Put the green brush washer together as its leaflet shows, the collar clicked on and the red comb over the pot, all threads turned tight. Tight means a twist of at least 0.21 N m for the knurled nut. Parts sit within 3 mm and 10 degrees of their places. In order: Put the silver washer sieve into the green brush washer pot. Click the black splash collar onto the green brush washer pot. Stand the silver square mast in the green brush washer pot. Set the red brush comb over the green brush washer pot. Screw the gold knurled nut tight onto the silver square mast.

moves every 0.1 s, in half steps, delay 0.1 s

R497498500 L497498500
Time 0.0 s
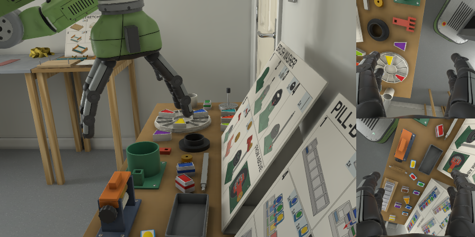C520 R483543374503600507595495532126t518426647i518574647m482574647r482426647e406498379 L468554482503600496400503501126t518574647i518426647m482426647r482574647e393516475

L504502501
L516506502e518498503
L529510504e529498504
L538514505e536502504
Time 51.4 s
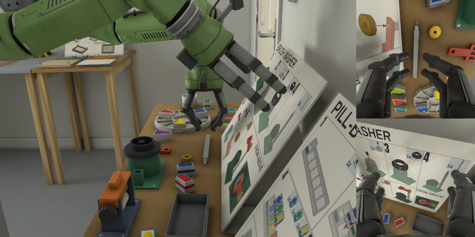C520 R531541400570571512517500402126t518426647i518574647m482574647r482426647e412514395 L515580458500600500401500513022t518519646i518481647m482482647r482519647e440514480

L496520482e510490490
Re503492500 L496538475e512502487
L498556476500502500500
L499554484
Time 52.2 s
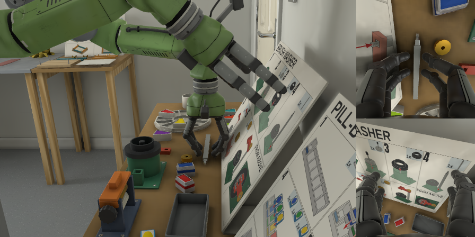C520 R531541400570571512517500402126t518426647i518574647m482574647r482426647e412512395 L514596453499600500401499513022t518519646i518481647m482482647r482519647e443515477

hold
hold
Lm500499500
Lt500498500i500503500m500503500r500497500
Lt500496500i500505500m500505500r500495500
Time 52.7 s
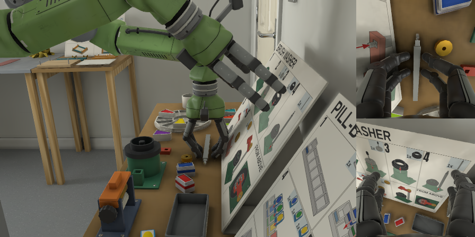C520 R531541400570571512517500402126t518426647i518574647m482574647r482426647e412512395 L514596452500600500401500513021t518518646i518482647m482482647r482519647e443515477

Lt500496500i500505500m500505500r500495500
Lt500496500i500505500m500505500r500495500
Lt500496500i500505500m500505500r500495500
Lt500496500i500505500m500505500r500495500
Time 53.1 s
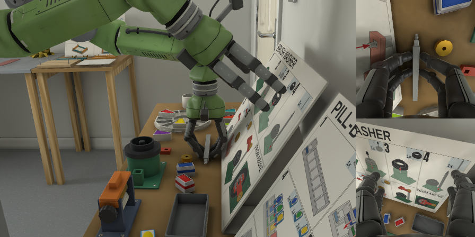C520 R531541400570571512517500402126t518426647i518574647m482574647r482426647e412512395 L514596452500600500401500513010t518513647i518487647m482488647r482514647e443515477

Lt500499500i500502499m500502499r500498499
Lt500486493i500521489m500521489r500479489
Lt500473484i500538474m500538474r500461474
Lt500465476i500547462m500547461r500453462
Lm500546462
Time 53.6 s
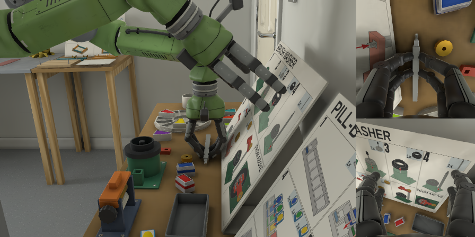C520 R531541400570571512517500402126t518426647i518574647m482574647r482426647e412512395 L514597452500600500401500513005t518511645i518489646m482490646r482511646e443515477

Lt500467478r500454464
Lr500455464
hold
L499498502
L499482502
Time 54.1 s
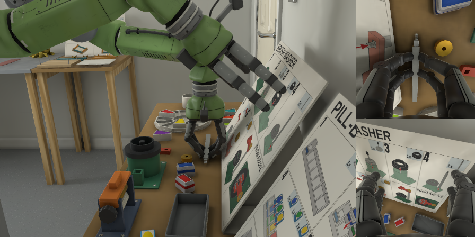C520 R531541400570571512517500402126t518426647i518574647m482574647r482426647e412512395 L514597453500600500401500514005t518510645i518490645m482490645r482511645e443515477

L497462500
L495440496494500501500
L490426493486500502500
L479414485473500503500
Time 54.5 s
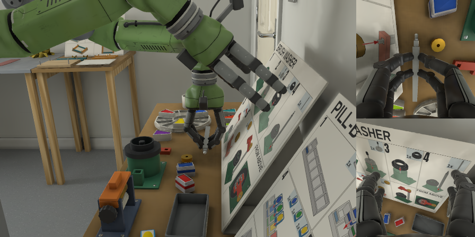C520 R531541400570571512517500402126t518426647i518574647m482574647r482426647e412512395 L513586452499600495401500514005t518510645i518490645m482490645r482511645e441514479

L468408477459500505500
L460414471451498506500
L459424468445498507500
Re503498500 L457434467444500509500e472504529
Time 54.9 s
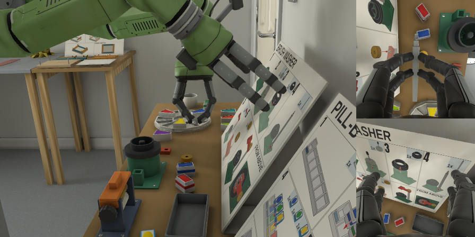C520 R531541400570571512517500402126t518426647i518574647m482574647r482426647e412512395 L506569445497593464401501512005t518510645i518490645m482490645r482511645e433512485

L457442467443500508500
L459448465443500508500
L457452464441500509500
L454456462441500509500
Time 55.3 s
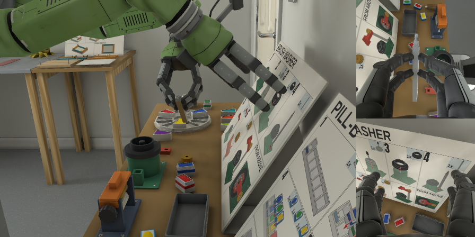C520 R531541400570571512517500402126t518426647i518574647m482574647r482426647e412512395 L497557437492571431401501512005t518510645i518490645m482490645r482511645e425514490

L451460459441500507500
L447464454441500507500
L444470452443500508500
L437486444443500508500
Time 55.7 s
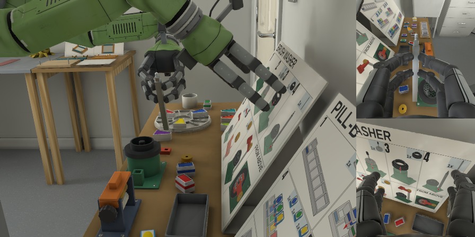C520 R531541400570571512517500402126t518426647i518574647m482574647r482426647e412512395 L486549427489538408401500511005t518510645i518490645m482490645r482511645e416518492

L433506442445500507500
L445538453454500506500
L462560467465500504500
L479560482476498502500
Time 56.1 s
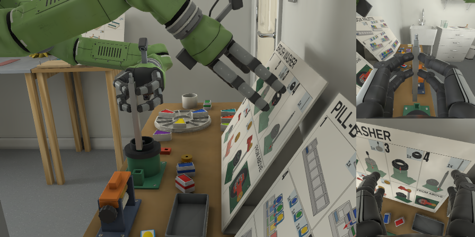C520 R531541400570571512517500402126t518426647i518574647m482574647r482426647e412512395 L475554417488506401401500512005t518510645i518490645m482490645r482511645e411525491

L490544493486498502500
L496524499
hold
hold
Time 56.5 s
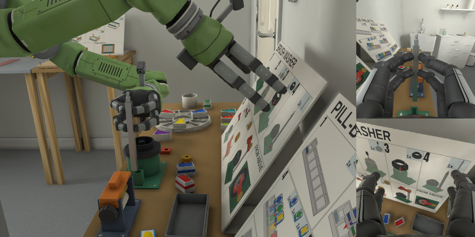C520 R531541400570571512517500402126t518426647i518574647m482574647r482426647e412512395 L474560416489500401401499511005t518510645i518490645m482490645r482511645e413527491

hold
hold
hold
hold
hold
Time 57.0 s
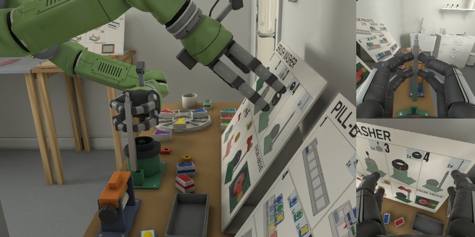C520 R531541400570571512517500402126t518426647i518574647m482574647r482426647e412512395 L474560416489500401401499511005t518510645i518490645m482490645r482511645e412527491

L499500514498500499500
L500502527497498498500
L500508530
L500510524
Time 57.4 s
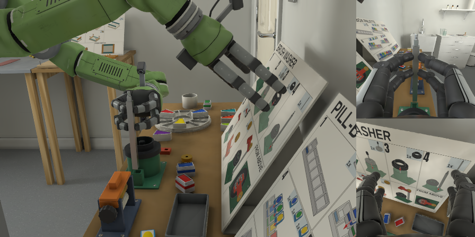C520 R531541400570571512517500402126t518426647i518574647m482574647r482426647e412512395 L475561420490499401401500510005t518510645i518490645m482490645r482511645e412527492

L499508514
L499502504
hold
hold
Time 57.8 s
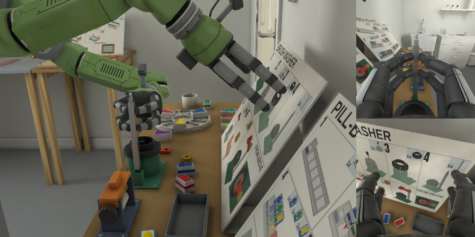C520 R531541400570571512517500402126t518426647i518574647m482574647r482426647e412512395 L475562422490499401401500510005t518510645i518490645m482490645r482511645e413527492

hold
L497502498
L496508495
L497510493
L498510496
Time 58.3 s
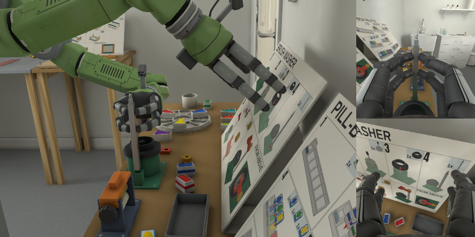C520 R531541400570571512517500402126t518426647i518574647m482574647r482426647e412512395 L475563421490499401401500510005t518510645i518490645m482490645r482511645e414528492

L499510502
L498510503
L499508502
L497508500
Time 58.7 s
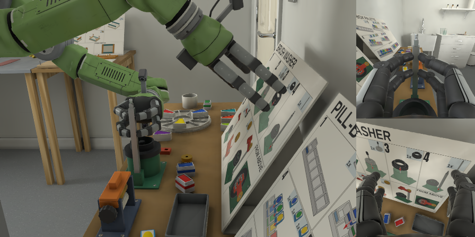C520 R531541400570571512517500402126t518426647i518574647m482574647r482426647e412512395 L475566421490499401401500510005t518510645i518490645m482490645r482511645e415528492

L497510500
L497510500
L498510499
L498510499
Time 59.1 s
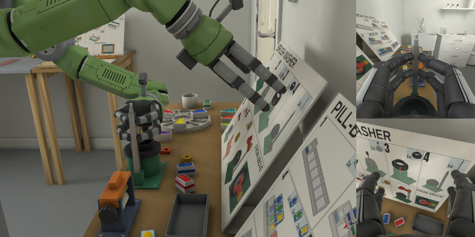C520 R531541400570571512517500402126t518426647i518574647m482574647r482426647e412512395 L475568421490499401401500510005t518510645i518490645m482490645r482511645e416529491

L499510502
L499508502
L497508500
L497510500
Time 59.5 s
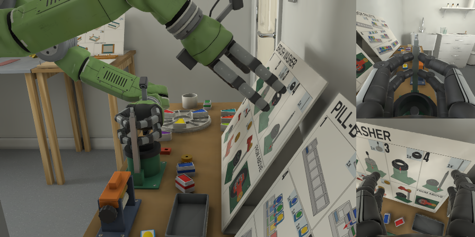C520 R531541400570571512517500402126t518426647i518574647m482574647r482426647e412512395 L475570421490499401401500510005t518510645i518490645m482490645r482511645e417529491

L497510500r500455466
L497508500
hold
L497498500
